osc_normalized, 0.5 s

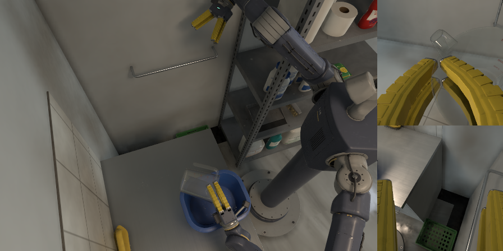R 599 -406 445, 59 58 -56, 65 -75 -9, 110. L 542 239 269, 47 -81 35, 6 -37 -93, 2. Camera 629 563 1297, 1 -50 -87, -100 -5 1

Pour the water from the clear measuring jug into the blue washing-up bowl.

[0.000, 0.000, 0.000, 0.000, 0.000, 0.000, -1.00, -0.054, 0.015, 0.056, -0.028, -0.112, 0.004, 1.00]
